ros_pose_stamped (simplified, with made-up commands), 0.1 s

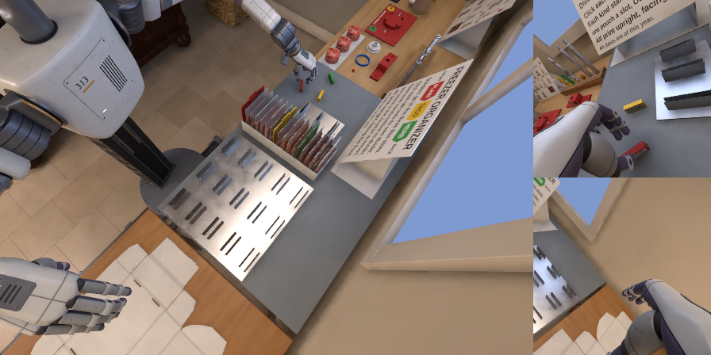R 450 -401 465, 0 0 -100, 100 0 0, 96, tips 15 -12 123, 21 106 124, 4 106 125, -13 107 122, -28 104 102. L 577 497 63, 0 -1 -100, -97 -24 0, 27, tips 15 -26 124, 24 -68 125, 6 -68 126, -10 -40 66, -22 -39 59. Base. Camera 707 -277 906, -12 33 -94, 93 37 1
right_pose: {position: {x: 0.4497, y: -0.4008, z: 0.4650}, orientation: {x: 0.707, y: 0.707, z: 0.000, w: 0.000}}
right_gripper: {position: 0.0960}
right_thumb: {thumb_x: 0.0150, thumb_y: -0.0120, thumb_z: 0.1231}
right_index: {index_x: 0.0211, index_y: 0.1057, index_z: 0.1242}
right_middle: {middle_x: 0.0040, middle_y: 0.1063, middle_z: 0.1253}
right_ring: {ring_x: -0.0125, ring_y: 0.1067, ring_z: 0.1216}
right_little: {little_x: -0.0281, little_y: 0.1044, little_z: 0.1022}
left_pose: {position: {x: 0.5770, y: 0.4968, z: 0.0628}, orientation: {x: 0.786, y: -0.618, z: 0.001, w: 0.003}}
left_gripper: {position: 0.0271}
left_thumb: {thumb_x: 0.0150, thumb_y: -0.0259, thumb_z: 0.1245}
left_index: {index_x: 0.0239, index_y: -0.0679, index_z: 0.1253}
left_middle: {middle_x: 0.0063, middle_y: -0.0680, middle_z: 0.1256}
left_ring: {ring_x: -0.0100, ring_y: -0.0400, ring_z: 0.0660}
left_little: {little_x: -0.0216, little_y: -0.0393, little_z: 0.0592}
base: {forward: 0.0000, left: 0.0000, turn_left: 0.000}

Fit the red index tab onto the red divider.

right_pose: {position: {x: 0.4498, y: -0.4010, z: 0.4649}, orientation: {x: 0.707, y: 0.707, z: 0.000, w: 0.000}}
right_thumb: {thumb_x: 0.0149, thumb_y: -0.0120, thumb_z: 0.1231}
left_pose: {position: {x: 0.5749, y: 0.5042, z: 0.0518}, orientation: {x: 0.791, y: -0.612, z: 0.000, w: -0.001}}
left_thumb: {thumb_x: 0.0151, thumb_y: -0.0257, thumb_z: 0.1245}
left_index: {index_x: 0.0239, index_y: -0.0676, index_z: 0.1253}
left_ring: {ring_x: -0.0101, ring_y: -0.0399, ring_z: 0.0659}
left_little: {little_x: -0.0216, little_y: -0.0394, little_z: 0.0592}
base: {forward: 0.0000, left: -0.0001, turn_left: 0.000}
